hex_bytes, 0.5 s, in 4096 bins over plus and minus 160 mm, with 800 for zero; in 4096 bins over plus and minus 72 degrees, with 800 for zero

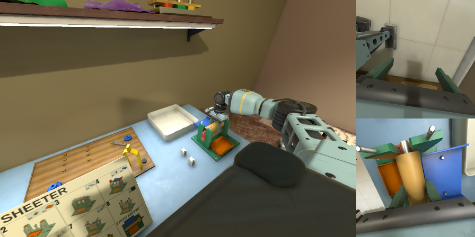R 233 500 590, -6 100 -3, -58 -1 81, 47. L -256 1025 -287, 1 100 0, -83 0 -55, 110. Base. Camera 1442, 0 59 81, 100 0 0

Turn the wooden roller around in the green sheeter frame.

7F77EC8237FA83480FA8C800800800800800800000800800800
